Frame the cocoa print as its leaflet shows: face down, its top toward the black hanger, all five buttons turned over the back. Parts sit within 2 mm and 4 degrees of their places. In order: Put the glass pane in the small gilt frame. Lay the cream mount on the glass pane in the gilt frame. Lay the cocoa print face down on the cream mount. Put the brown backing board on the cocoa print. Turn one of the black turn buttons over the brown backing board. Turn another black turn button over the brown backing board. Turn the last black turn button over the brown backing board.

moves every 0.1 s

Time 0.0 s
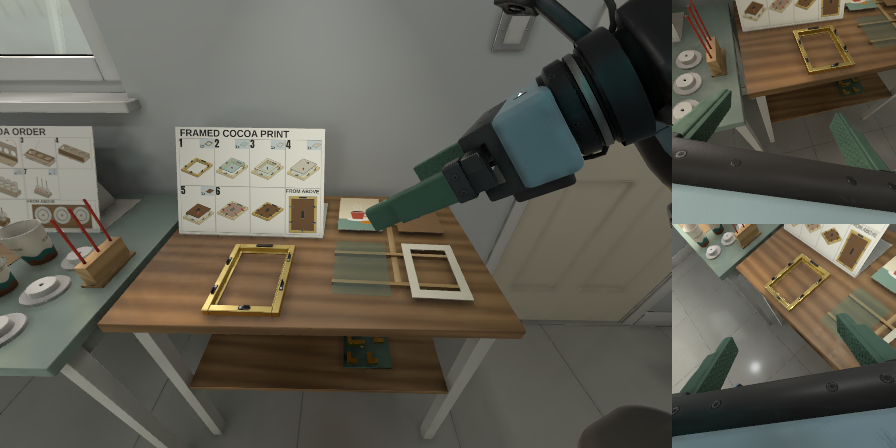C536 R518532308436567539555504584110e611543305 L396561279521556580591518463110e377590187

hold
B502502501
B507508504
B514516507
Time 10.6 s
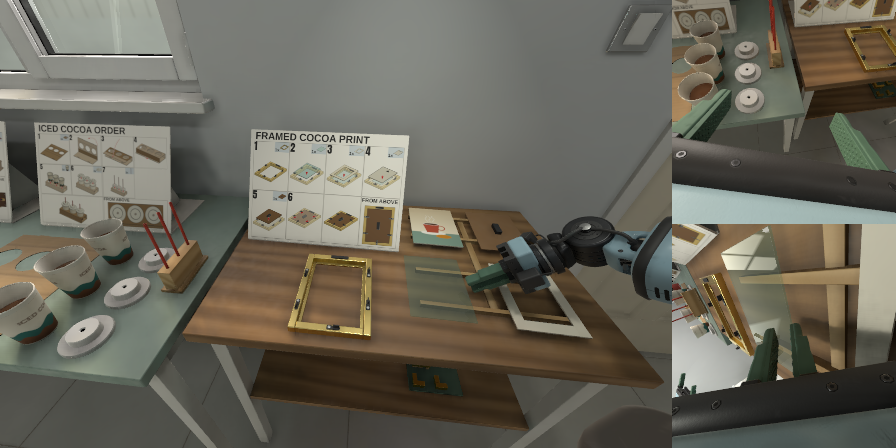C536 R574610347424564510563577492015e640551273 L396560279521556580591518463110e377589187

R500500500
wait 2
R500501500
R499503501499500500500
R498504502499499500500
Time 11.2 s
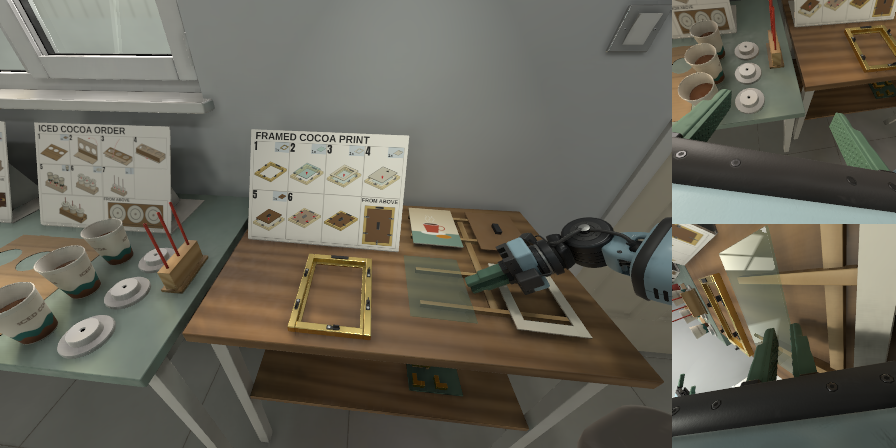C536 R574610347424564510564577492015e640551273 L396560279521556580591518463110e377589187

R498504502
R498504501
R498505500
R498505500
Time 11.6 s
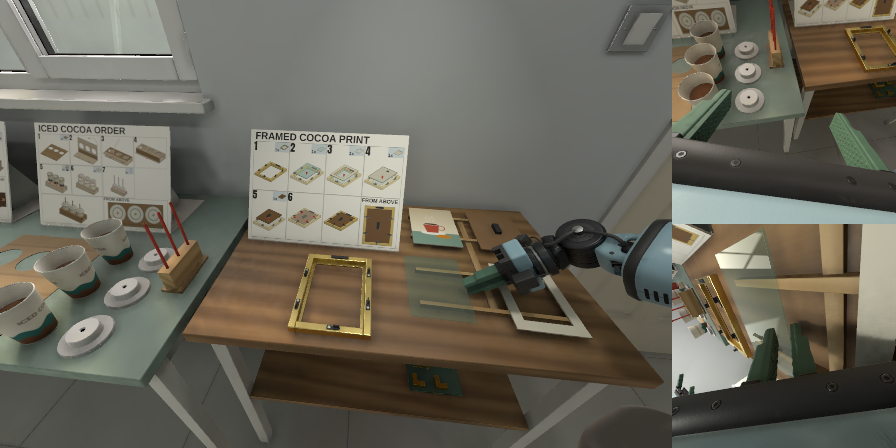C536 R573612348424564509564577492015e640553274 L396560279521556580591518463110e377589187

R499505500
R500505500
R500500500
hold
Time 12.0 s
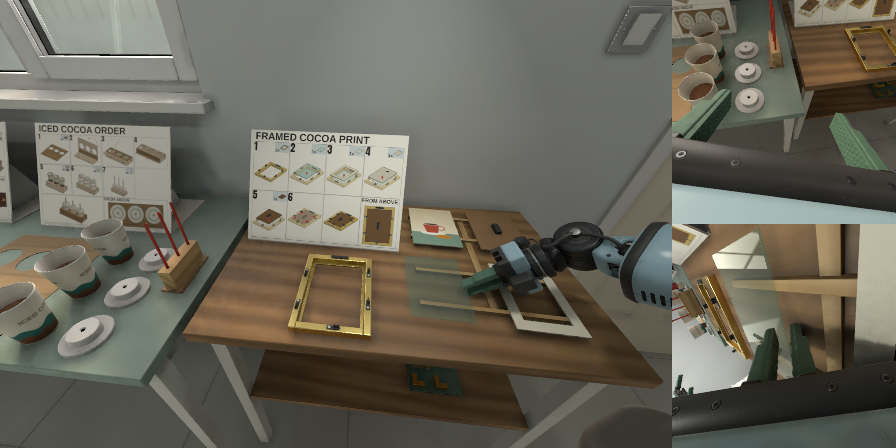C536 R573613348424564509563577492015e639554275 L396560279521556580591518463110e377590187

hold
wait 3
R498500500
R495501501
R495503501
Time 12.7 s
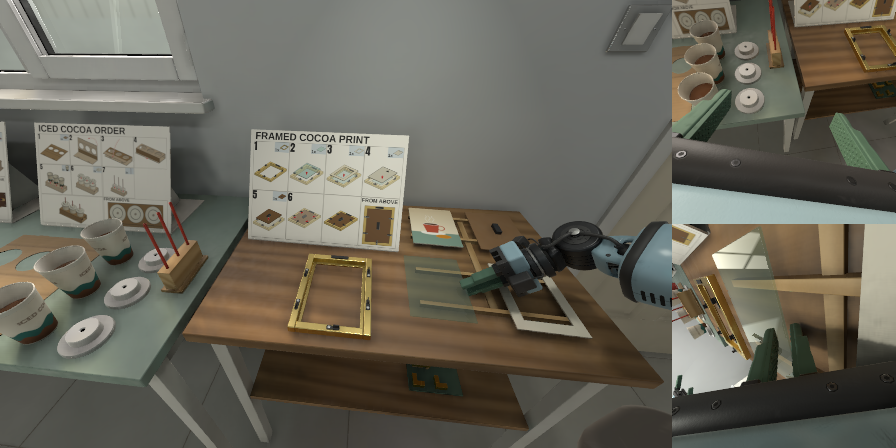C536 R572613348424564509564577492015e639554275 L396560279521556580591518463110e377590187

R497504500500500500485
R497505500
hold
hold
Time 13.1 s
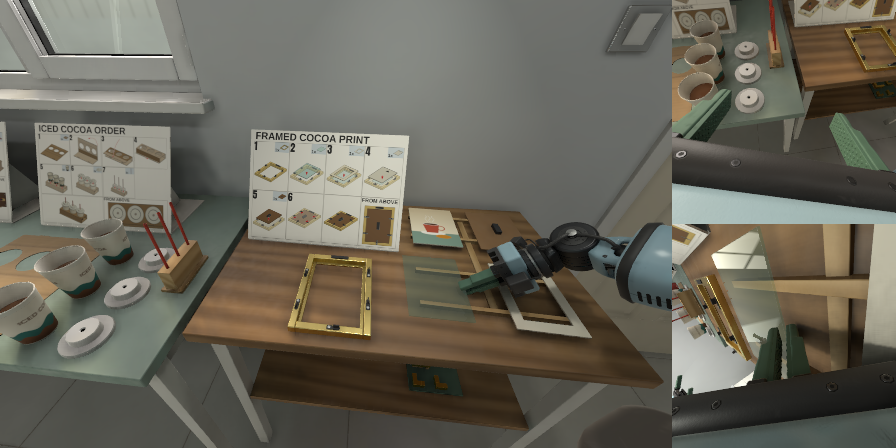C536 R571613348423564509563577493007e639554275 L396560279521556580591518463110e377590187

hold
hold
R499499500
R498495500
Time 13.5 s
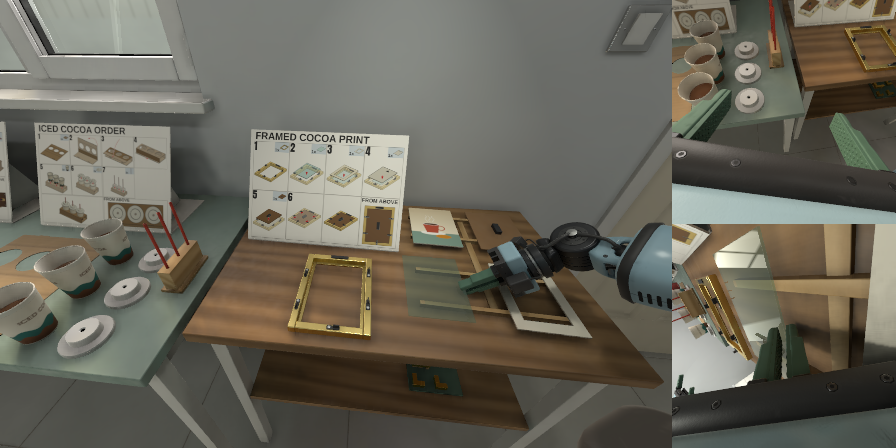C536 R571613348423563509563577493007e639554275 L396560279521556580591518463110e377590187

R497486501
R494477501
R490470501
R487466502
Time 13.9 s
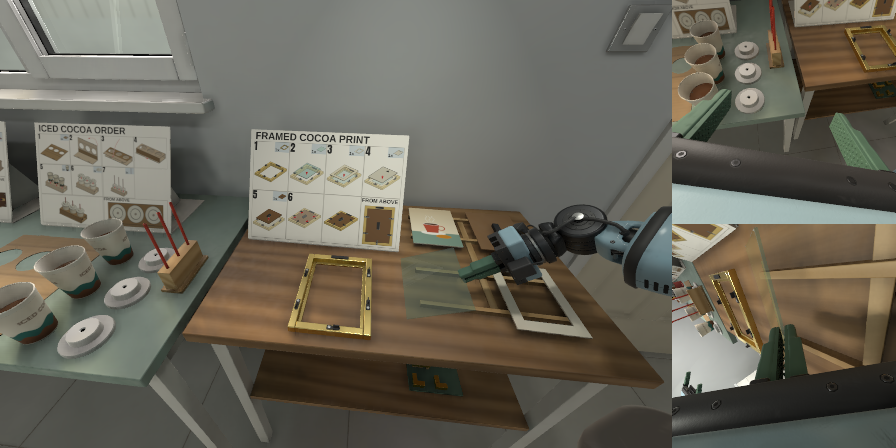C536 R568602348423564509563577492003e640552274 L396560279521556580591518463110e377590187

R484462502
R481460502
R474463501501500499500
R467469499
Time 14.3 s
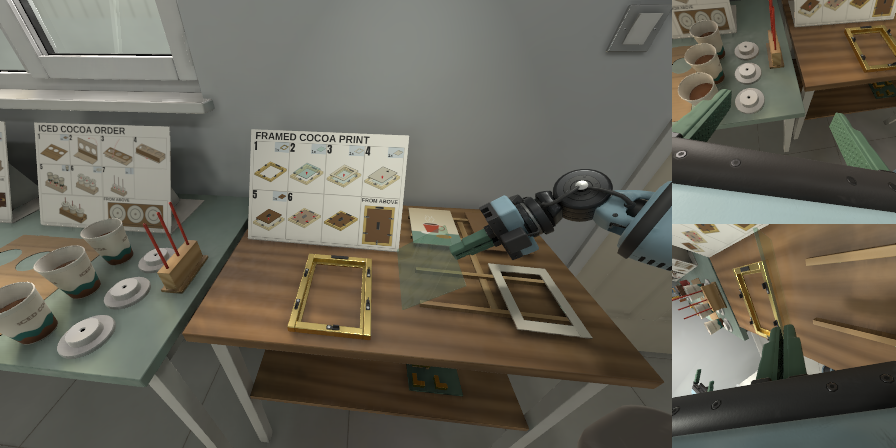C536 R558586349425565509565576493002e638551276 L396560279521556580591518463110e377589187

R457479497501500499500
R450487497502500499500
R446492497502499499500
R445495496501499499500e475513529
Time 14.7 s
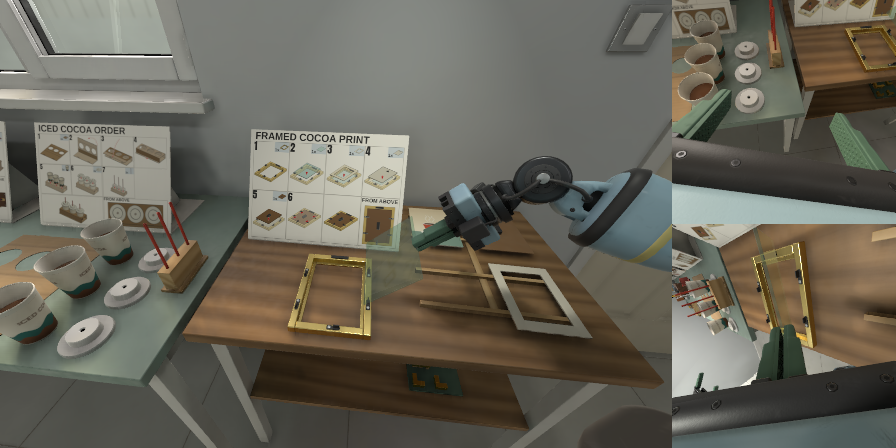C536 R537582347427567510567574495002e631557286 L396560279521556580591518463110e377589187

R445498496501500499500
R446500496502500499500
R453505496502500499500
R461507497501500499500
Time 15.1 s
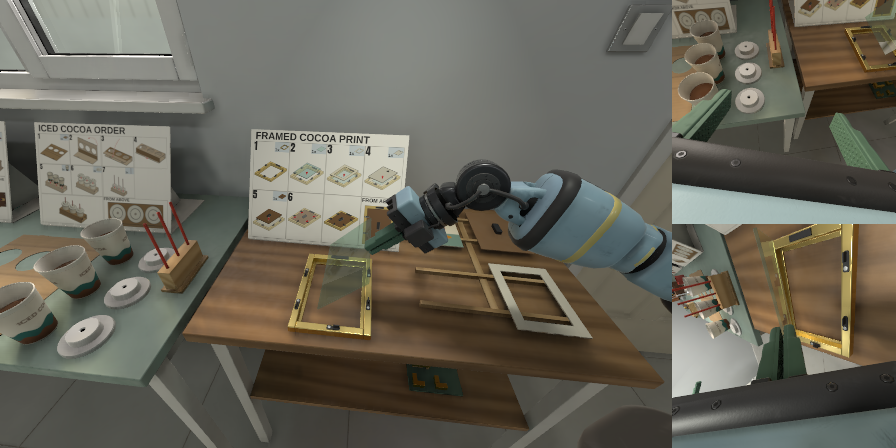C536 R515583346429569512569572496002e619562298 L396560279521556580591518463110e377589187

R475508498
R487508499
R495505499
R499501499501500500500
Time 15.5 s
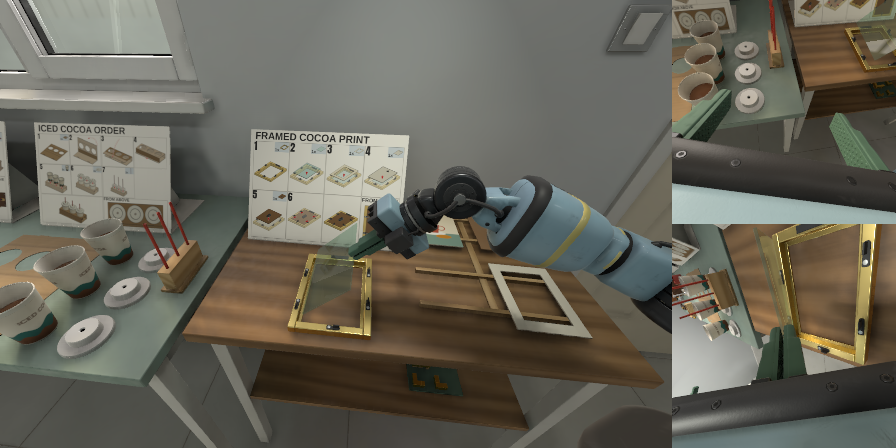C536 R510586345429569512569572496002e613565301 L396560279521556580591518463110e377589187

hold
hold
R498505501
R496510501499499500500
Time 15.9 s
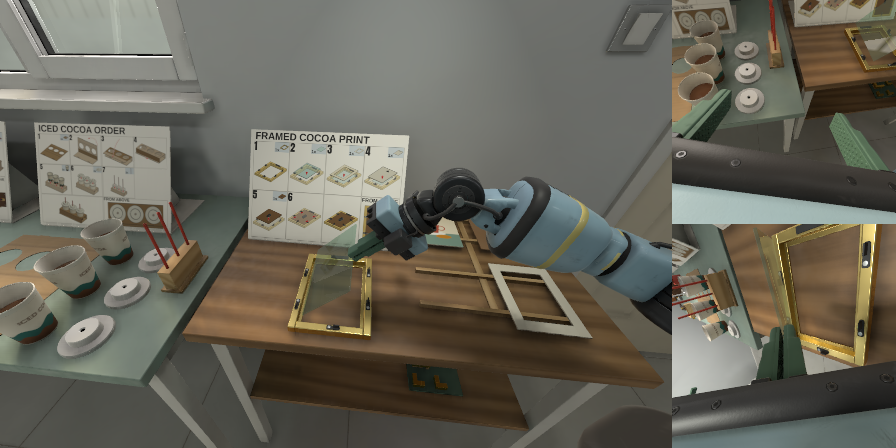C536 R509587346429570512570572496002e613565301 L396560279521556580591518463110e377589187

R496511499
R497508498500500500500
R498504497
R498502497
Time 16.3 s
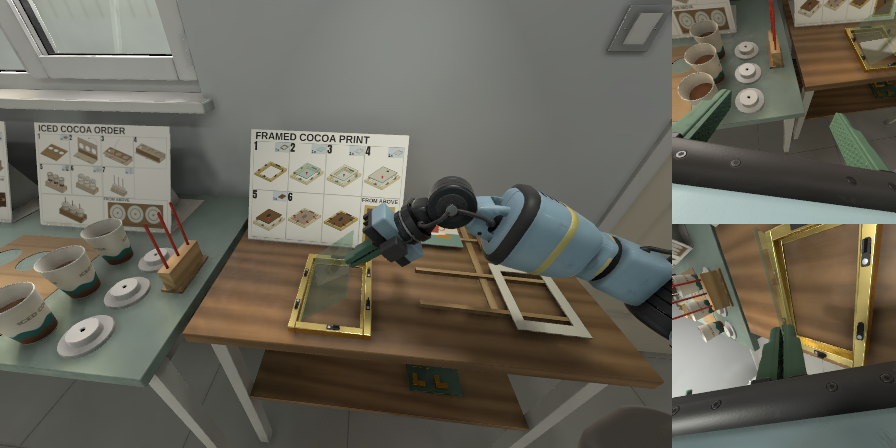C536 R508590345429570512570571496002e612567301 L396560279521556580591518463110e377589187

R499502498499500500500
R500504500498500500500
R500506501497500501500
R501508502496500501500
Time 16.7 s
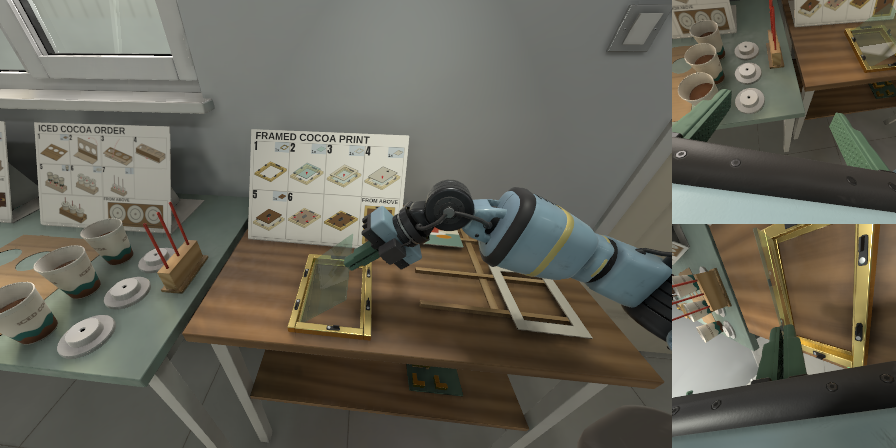C536 R508592345429570509570571494002e612567301 L396560279521556580591518463110e377589187

R505512502497500501500
R509516501498500500500
R512522499
R513525498
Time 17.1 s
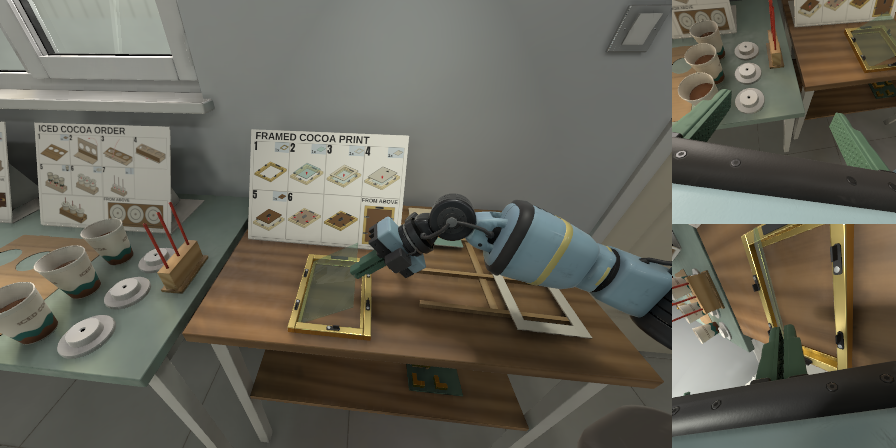C536 R512600345428569508569572492003e614569299 L396560279521556580591518463110e377590187

R511525498
R507521499
R504517499
R502512499e501500499
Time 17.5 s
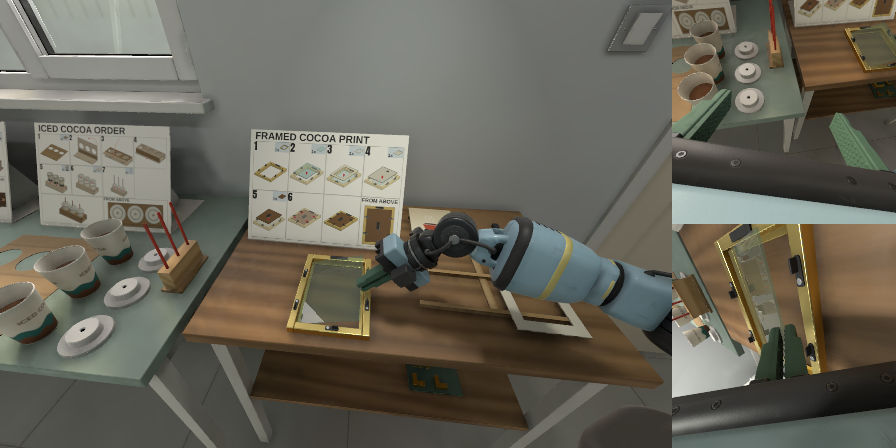C536 R515608345429570508569572492004e617572296 L396560279521556580591518463110e377590187

R501507500
hold
R500501500
hold
R500501500500500499511
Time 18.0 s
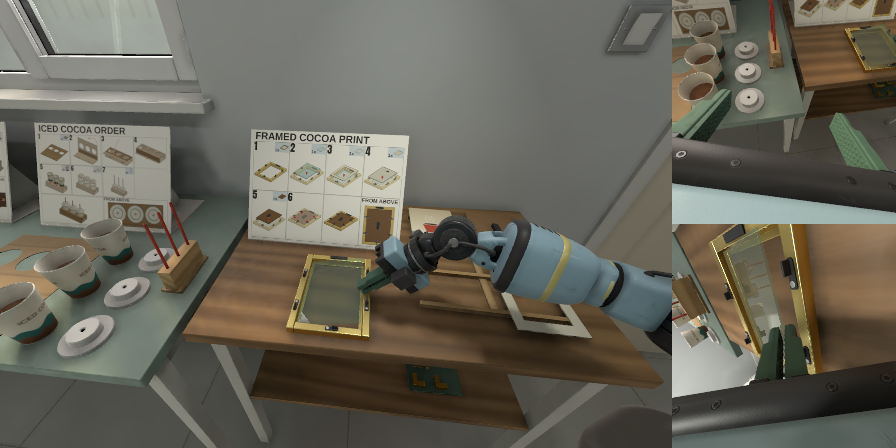C536 R515609345429570508569572492004e617572296 L396561279521556580591518463110e377590187

R500500500
R499499500
hold
hold
R501499500
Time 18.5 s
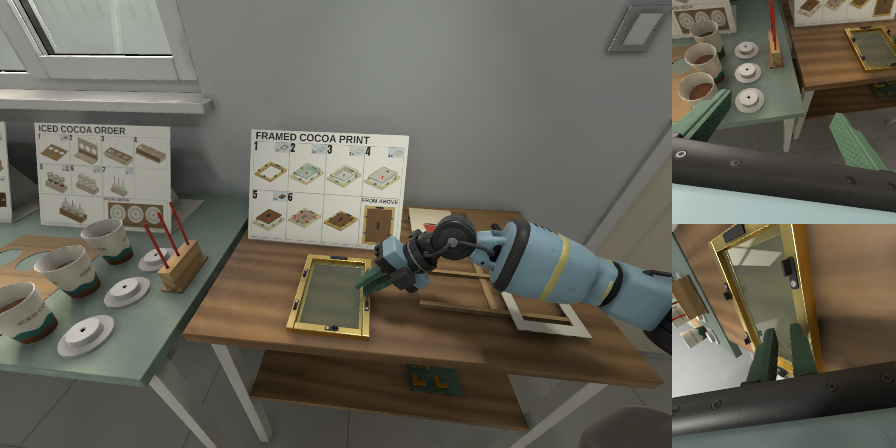C536 R515609345429570508570571492015e617571296 L396561279521556580591518463110e377590187

R503498500
R507494500
R511489499
R513483499
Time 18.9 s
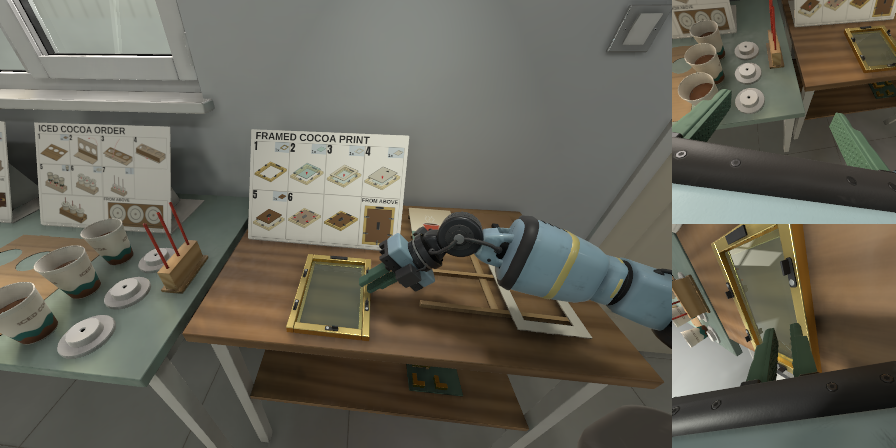C536 R517606345429570508570571492015e619570295 L396561279521556580591518463110e377590187

R514481498
R517487499
R522494499499500501500
R533498498
